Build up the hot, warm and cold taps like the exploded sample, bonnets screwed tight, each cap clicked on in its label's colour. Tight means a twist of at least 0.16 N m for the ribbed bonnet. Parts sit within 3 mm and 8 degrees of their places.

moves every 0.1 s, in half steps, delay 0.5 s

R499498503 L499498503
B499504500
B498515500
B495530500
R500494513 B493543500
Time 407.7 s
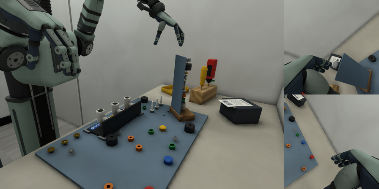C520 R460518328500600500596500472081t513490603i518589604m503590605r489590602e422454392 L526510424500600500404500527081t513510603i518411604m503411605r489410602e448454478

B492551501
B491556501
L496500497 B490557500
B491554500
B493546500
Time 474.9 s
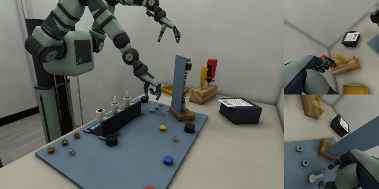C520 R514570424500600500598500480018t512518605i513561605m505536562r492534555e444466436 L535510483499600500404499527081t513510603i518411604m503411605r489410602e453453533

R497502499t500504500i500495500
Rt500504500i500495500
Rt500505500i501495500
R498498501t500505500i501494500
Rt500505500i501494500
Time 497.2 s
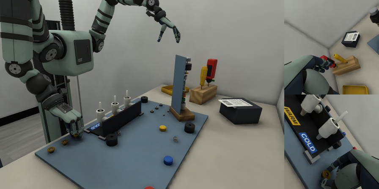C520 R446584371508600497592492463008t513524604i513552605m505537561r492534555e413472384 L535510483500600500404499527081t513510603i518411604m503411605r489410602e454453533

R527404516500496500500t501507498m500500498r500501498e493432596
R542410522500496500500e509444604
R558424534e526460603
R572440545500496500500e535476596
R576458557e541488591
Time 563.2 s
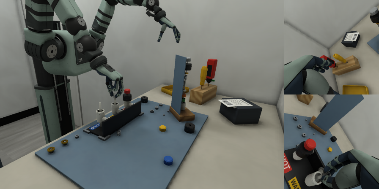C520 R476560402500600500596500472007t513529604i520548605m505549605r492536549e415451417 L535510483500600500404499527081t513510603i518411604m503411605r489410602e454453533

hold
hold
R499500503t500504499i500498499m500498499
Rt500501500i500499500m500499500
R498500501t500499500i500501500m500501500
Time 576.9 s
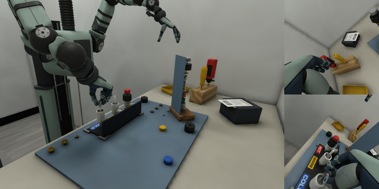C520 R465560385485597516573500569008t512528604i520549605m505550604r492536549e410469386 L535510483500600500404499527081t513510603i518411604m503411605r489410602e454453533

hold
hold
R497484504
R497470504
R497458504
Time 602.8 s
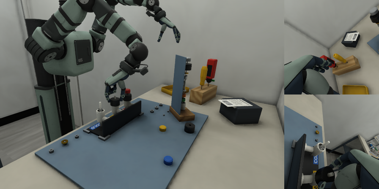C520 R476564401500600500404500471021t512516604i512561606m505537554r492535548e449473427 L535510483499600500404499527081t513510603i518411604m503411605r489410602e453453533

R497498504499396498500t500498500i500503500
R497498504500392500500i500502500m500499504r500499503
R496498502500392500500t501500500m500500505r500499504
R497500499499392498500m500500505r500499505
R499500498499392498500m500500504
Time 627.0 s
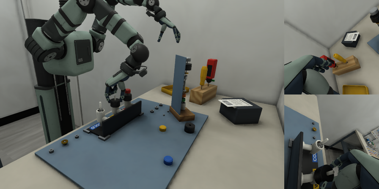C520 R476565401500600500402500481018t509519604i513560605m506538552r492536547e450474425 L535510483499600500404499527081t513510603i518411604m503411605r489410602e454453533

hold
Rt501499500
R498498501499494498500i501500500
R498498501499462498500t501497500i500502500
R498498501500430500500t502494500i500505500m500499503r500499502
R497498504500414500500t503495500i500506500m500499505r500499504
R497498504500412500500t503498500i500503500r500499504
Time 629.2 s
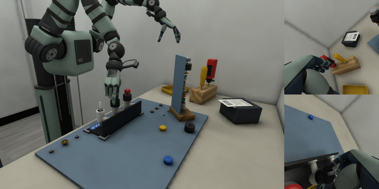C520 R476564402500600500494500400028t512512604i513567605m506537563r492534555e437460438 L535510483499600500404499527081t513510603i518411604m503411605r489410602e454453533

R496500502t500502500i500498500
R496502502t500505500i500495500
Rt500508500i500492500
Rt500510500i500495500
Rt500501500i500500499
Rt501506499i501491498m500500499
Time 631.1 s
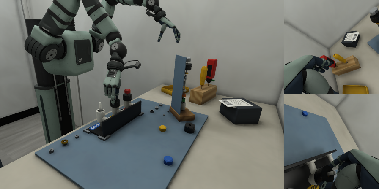C520 R476565401500600500477500403018t509518604i514560605m506537556r492534551e439462438 L535510483500600500404500527081t513510603i518411604m503411605r489410602e454453533

R500498500500522500500
R500498500500538500500t514522494m500501499r500501499
R500500500500530500500
hold
R498498501
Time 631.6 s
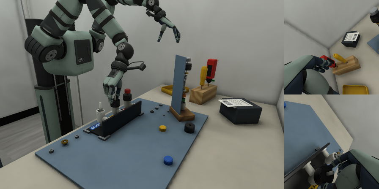C520 R475565401500600500454500411017t506518604i514559605m506537553r492534548e442464437 L535510483500600500404500527081t513510603i518411604m503411605r489410602e454453533

Rt514523493i501480494r500501500
Rt511517496i501484496
Rt504506499i500495499r499500500
R498496501t499500500i501500500r500499500
Rt499499500
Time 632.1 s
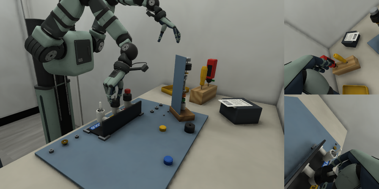C520 R476565401500600499439500421018t508518604i514560605m506538552r492536547e444466435 L535510483499600500404499527081t513510603i518411604m503411605r489410602e454453533

R498498501i500501500
Rt501499500
R498498501500494500500t501497500i500502500
R498498501500466500500t502494500i499505500m500499503r500499503
R498498501500436500500t503496500i499506500m500499505r500499504
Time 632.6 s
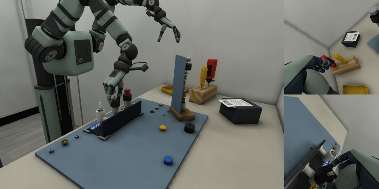C520 R476564401500600499439500421020t508517604i514561605m506538552r491536547e444466435 L535510483499600500404499527081t513510603i518411604m503411605r489410602e454453533

R496498502500424500500t504498500i499503500r500500506
R496498502500426500500i499500500m500500505r500499505
R498500501500454500500m500500505r500499504
R498500501500484500500
Rm500500503
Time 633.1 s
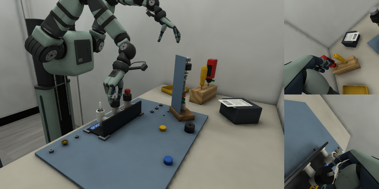C520 R476564401500600500460500408028t509511604i514567606m506537555r492534549e441463437 L535510483499600500404499527081t513510603i518411604m503411605r489410602e454453533

Rr500500501
Rt501502500i500498500
Rt501505500i500495500
R498500501t501509500i500492500
Rt500510500i500495500
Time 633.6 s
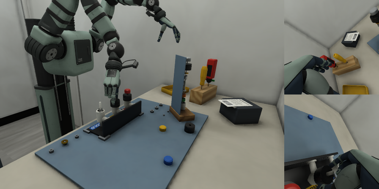C520 R476564401500600500495500400028t512511604i513567605m506537561r492533555e437460439 L535510483499600500404499527081t513510603i518411604m503411605r489410602e454453533

Rt500500501i500499500
Rt501506499i501490498m500500499r500500499
Rt501515496i502481495m500500497r500500498
Rt502523493i503475492r500500497
R498500501m500500497
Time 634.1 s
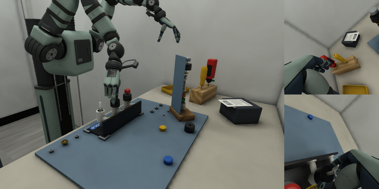C520 R476564401500600500494500400020t513516604i513562606m506537562r492533555e437460439 L535510483500600500404500527081t513510603i518411604m503411605r489410602e454453533

Rt503524493i504476492m500500497r500500498
R498500501500504500500r500500498
R498500501500508500500m500500497r500500498
R498500501500514500500
R498500501502542499500m500500498r500500498
R498500501502568499500t504523493m500500498r500500498
R496500502500550500500
R498498501t510523493m500501498r500501499
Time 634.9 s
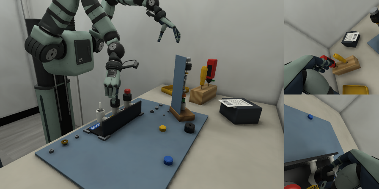C520 R476564401500600500493500400018t512518604i513561605m506537557r492533552e437460439 L535510483499600500404499527081t513510603i518411604m503411605r489410602e454453533

hold
Rt513523493r500501499
R498498501500502500500
hold
R500500500500508500500t513523493r500501499
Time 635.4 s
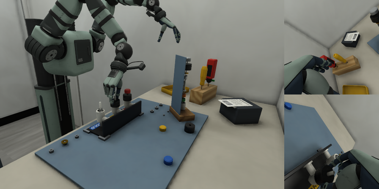C520 R476565401500600500458500409017t506519604i514560605m506537554r492533549e442464437 L535510483499600500404499527081t513510603i518411604m503411605r489410602e454453533

R500500500500520500500
R500500500500522500500
R500500500500514500500
Rt514523493
hold
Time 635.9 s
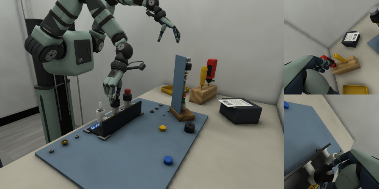C520 R476565401500600500457500410018t508519604i514560605m506538553r492535548e442464437 L535510483500600500404499527081t513510603i518411604m503411605r489410602e454453533

Rt515523493i501477493
R500500500499506498500
R502500499500516500500
R501502497500518500500t515523493
R499502498
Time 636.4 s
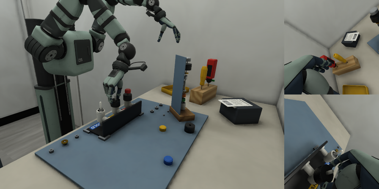C520 R475564401500600500447500415017t508519604i515560605m506538553r492536547e443465437 L535510483500600500404499527081t513510603i518411604m503411605r489410602e454453533

hold
hold
hold
R499500498502512499500
R499498498502522499500
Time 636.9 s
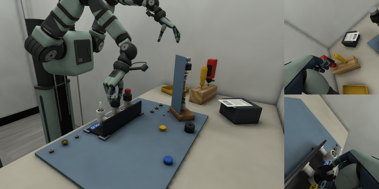C520 R476565401500600500441500419019t513518604i513561605m506538553r492536547e444466436 L535510483500600500404499527081t513510603i518411604m503411605r489410602e454453533

R499500498500516500500
R498500501
hold
hold
hold
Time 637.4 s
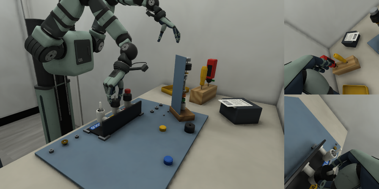C520 R476565401500600500437500423019t514518604i513561605m506538553r492536547e445467435 L535510484500600500404500527081t513510603i518411604m503411605r489410602e454453533

hold
Rt505513497i500488497
R497502499t500499500i500499500
Ri500501500
R498500501
Rt502500500i500501500
R498496501i500501500
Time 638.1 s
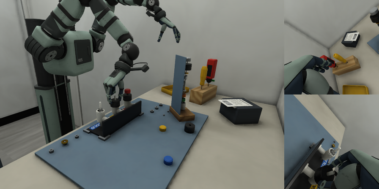C520 R476565401500600500434500425019t513518604i513561605m506538553r492536547e445467435 L535510483500600500404499527081t513510603i518411604m503411605r489410602e454453533

R498478501t501495500i500505500
R502460499t501492500i500509500m500499504r500499504
R521462492500494500500t500493500i500507500m500498506r500498505
R542478487500484500500t500497500i500503500m500499506r500498505
R552500484500474500500m500500505r500499505
R550516485500468500500i500499500m499500504
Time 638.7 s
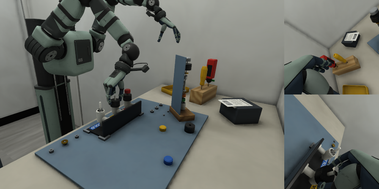C520 R476565401500600500433500426023t513515605i513563606m506538553r492536547e445467434 L535510483499600500404499527081t513510603i518411604m503411605r489410602e454453533

R546520485499464498500
R541522485499462498500
R542524487499462498500
R544524486499464498500
R544526486500464500500r500500501
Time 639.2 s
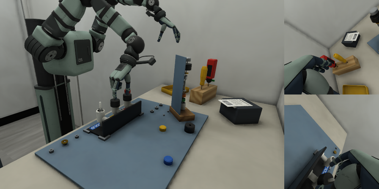C520 R484559399500600500442500419033t513508605i513571606m506536560r492533553e446468439 L535510484500600500404500527081t513510603i518411604m503411605r489410602e454453533

R544526486500464500500
R542526487499464498500
R542526487499462498500
R542524487499462498500
R542524487500464500500
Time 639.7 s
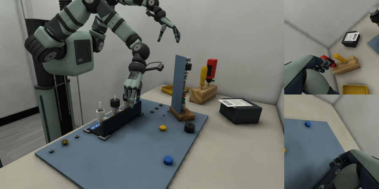C520 R497565395500600500473500404032t513508605i513570606m505536562r492533555e451473439 L535510483500600500404500527081t513510603i518411604m503411605r489410602e453453533

R544524486500464500500
R542522487501466497500
R539522488501478497500
R532520489499490498500
R517512494
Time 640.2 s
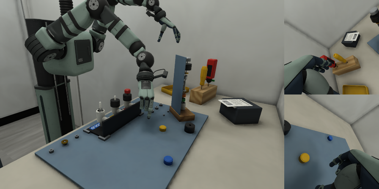C520 R509573391500600500508500400032t513508605i513570606m505536562r492533556e455479437 L535510483500600500404500527081t513510603i518411604m503411605r489410602e453453533

hold
R498498501
hold
R498500501t500502500i500499500
R500512500t500505500i500495500
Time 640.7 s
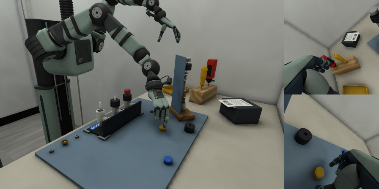C520 R521579388500600500531500405032t513508605i513570606m505536562r492533556e459487433 L535510483500600500404500527081t513510603i518411604m503411605r489410602e453453533

R502522499t500508500i500492500
R500522500t499511500i499490500
R498518501t499511500i499492500
Rt500503500i500494500
Rt500503500i500495500
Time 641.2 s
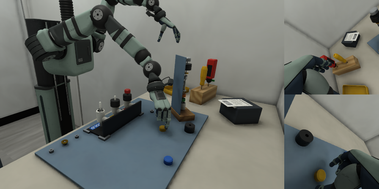C520 R522580387500600500531499405032t513508605i513570606m505536562r492533556e460488433 L535510483500600500404500527081t513510603i518411604m503411605r489410602e453453533

Rt500502499i500495499
Rt500507498i501492498m500500499r500501498
Rt501511497i502488496m501500497r500500497
Rt501512497
Rm500500497r500500498
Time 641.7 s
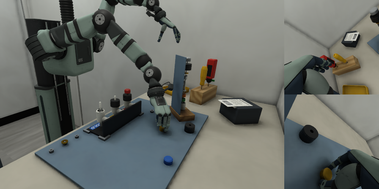C520 R522585387500600500531500405014t513520605i513558606m505536562r492533556e461492432 L535510483499600500404499527081t513510603i518411604m503411605r489410602e453453533

Rm500500497r500500498
Rr500500498
R498496501m500500497r500500498
R496476500
R490454502500498500500m500500497r500500498
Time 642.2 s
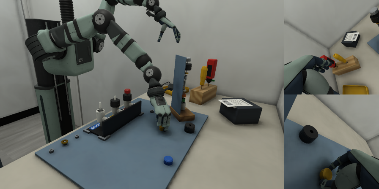C520 R522585387500600500531499405011t512522604i513555605m506536560r492534553e461492432 L535510483499600500404499527081t513510603i518411604m503411605r489410602e453453533

R471434509500488500500
R448424516500476500500
R427426523500468500500m500501499r500501498
R415434527501464502500e427412515
R411440527501462502500e420420513
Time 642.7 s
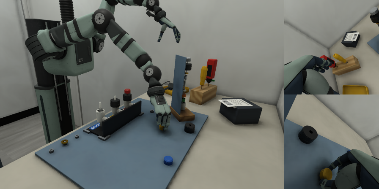C520 R522583387500600499531499405011t512522604i513555605m505536555r492534550e461490432 L535510483499600500404499527081t513510603i518411604m503411605r489410602e453453533

R412444528503462501500
R407446528503464501500t502511498m500501500r500501499
R407452528500466500500
R415462527500470500500
R427476523501478502500
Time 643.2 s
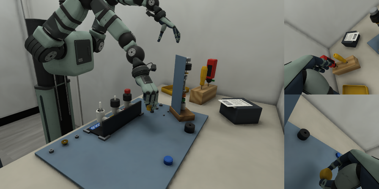C520 R507565392500600499552499415011t512522604i513555605m506537553r492535548e445467435 L535510483499600500404499527081t513510603i518411604m503411605r489410602e453453533

R450492515501488502500
R471502509
hold
R496500502
hold
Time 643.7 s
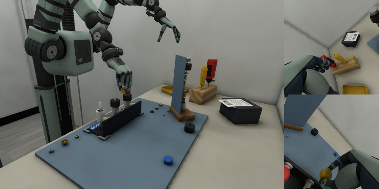C520 R483551399501600500577499436012t513522604i513555605m506538553r492536547e420450436 L535510483499600500404499527081t513510603i518411604m503411605r489410602e454453533

hold
R498514501
R498528501
R500530500
R500524500
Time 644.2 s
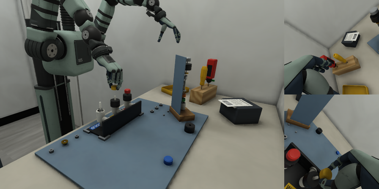C520 R476550401500600500580500440012t513522604i513555605m506538553r492536547e413448436 L535510483499600500404499527081t513510603i518411604m503411605r489410602e454453533

R498518501
R496514502
R496508502
R498504501
hold
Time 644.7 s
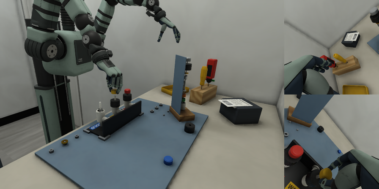C520 R476555401500600500580500440012t513522604i513555605m506538553r492536547e417450435 L535510483499600500404499527081t513510603i518411604m503411605r489410602e454453533

hold
hold
R498500501t500509498i501493499
R498502501t500503499i500498499
Rt500499500i500500499
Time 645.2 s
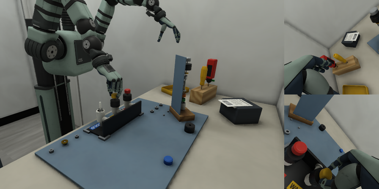C520 R476559401500600500580500440012t513522604i513555605m506538553r492536547e421451434 L535510483500600500404500527081t513510603i518411604m503411605r489410602e454453533

Ri500500499
Rt500499500i500501500
Rt500499500
R498502505497500495500t500497500i500503501
R499504512494500492500t500493500i500507501m500499503r500499503
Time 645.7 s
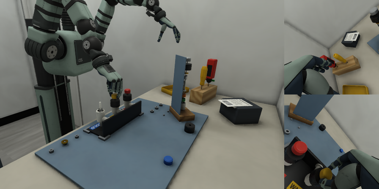C520 R476559401500600500580500440012t513522604i513556605m506538553r492536547e421451434 L535510483500600500404499527081t513510603i518411604m503411605r489410602e454453533

R500506513492500493500t500491500i500510500m500499506r500499504
R500508513494500492500t500489500i500512500m500498506r500500506
R500510509497500493500t500491500i500510500m500500505r500499505
R498512501m500500504r500499504
R496514500r500499503
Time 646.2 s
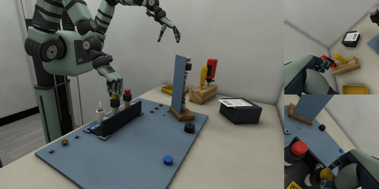C520 R476560402502600499580497440017t513519604i513559605m505538553r492536547e422451435 L535510483499600500404499527081t513510603i518411604m503411605r489410602e454453533

R496512502
R495512504
R494516505m500500502
R494518505
R494518505m499500503
